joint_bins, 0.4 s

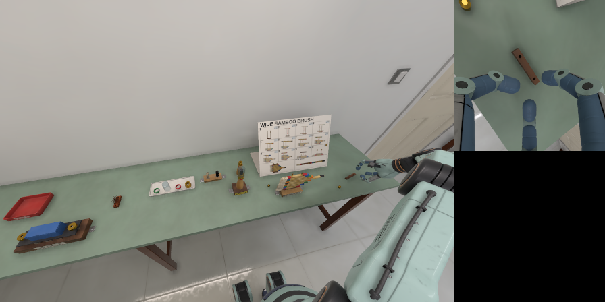R joints 66 63 49 41 63 -36, 371 -603 65, 47 9 -88, 61 -75 25, 29, tips 0 -21 133, 23 13 146, -18 11 133. Torso joints 246. Base. Camera 54 192 698, 70 -16 -70, -22 -98 0

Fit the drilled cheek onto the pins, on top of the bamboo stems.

121 147 113 128 122 129 53 128 128 128 128 128 128 128 128 128 128 128 128 128
